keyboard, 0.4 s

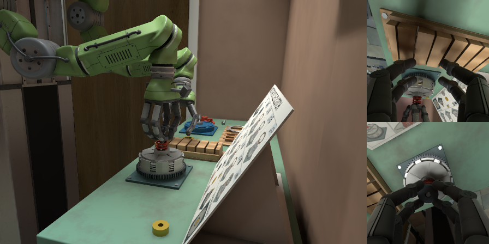R -53 191 666, 0 100 0, -62 0 -78, 12, tips 19 -13 146, 18 16 146, -18 16 146, -18 -15 146. L -7 224 833, -3 90 -44, 100 0 -7, 41, tips 19 28 147, 18 -29 146, -18 -28 146, -18 28 146. Base. Camera 306, 1 23 97, 100 -2 0

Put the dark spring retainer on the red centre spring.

R> f6 x12 L> x1
